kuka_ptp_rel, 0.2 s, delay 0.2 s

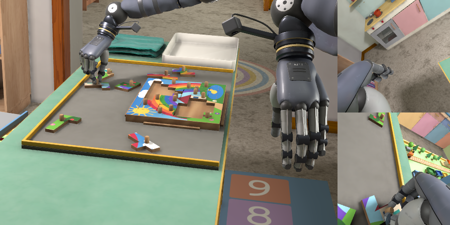R joints 53 51 -61 34 116 -57 -79, 590 -511 35, 0 0 -100, 76 65 0, 2, tips 15 34 124, 16 57 126, 7 44 71, -10 40 63, -21 39 57. L joints 82 86 -90 135 55 -109 127, 359 430 231, 0 0 -100, -17 -99 0, 96, tips 15 12 123, 21 -106 124, 4 -106 125, -13 -107 122, -28 -104 102. Torso joints 721. Base. Camera 707 1185 595, -19 -91 -37, -98 19 5

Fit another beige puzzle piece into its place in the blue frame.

R: PTP_REL {A1 1.05, A2 4.57, A3 -3.79, A4 8.21, A5 0.75, A6 3.10, A7 6.68}
R: GRIP(0.0)
L: PTP_REL {A1 -0.01, A2 0.04, A3 -0.01, A4 -0.01, A5 -0.02, A6 0.05, A7 -0.03}
